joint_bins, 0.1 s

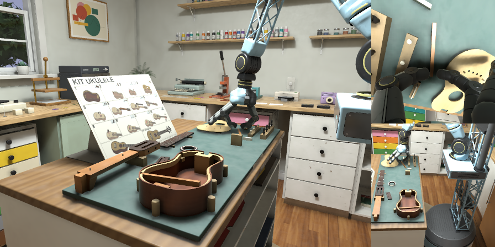R joints 26 31 1 129 10 17 -56, 519 -199 38, 9 3 -100, 92 38 9, 14, tips 0 -19 158, 30 125 157, 0 17 160, -30 125 157. Torso joints 540. Base. Camera 197 908 307, 46 -86 -22, -88 -47 1

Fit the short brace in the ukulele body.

128 130 129 128 128 125 128 23 128 128 128 128 128 128 128 128 128 128 128 128 128 128 128 128
